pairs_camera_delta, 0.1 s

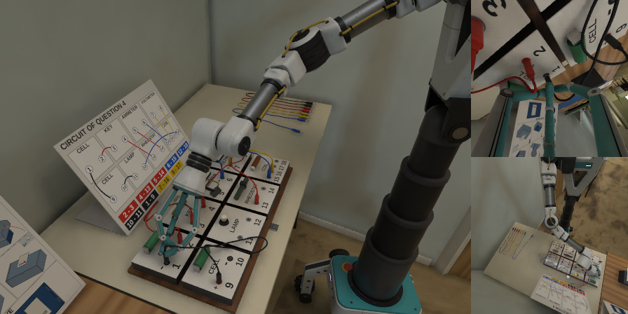R -169 216 756, -37 92 -12, 18 -5 -98, 12, tips 0 -2 195, 12 8 198, 18 -10 178. Base. Camera 711, 0 -80 -60

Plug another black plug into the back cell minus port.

position x=+1 y=+5 z=+6 rotation rx=+0.0 ry=+0.1 rz=-0.1 grip=-12 thumb thumb_x=+0 thumb_y=+3 thumb_z=+3 index index_x=-10 index_y=-7 index_z=-5 middle middle_x=-1 middle_y=+0 middle_z=+0 | base forward=+0 left=+0 turn_left=+0.0
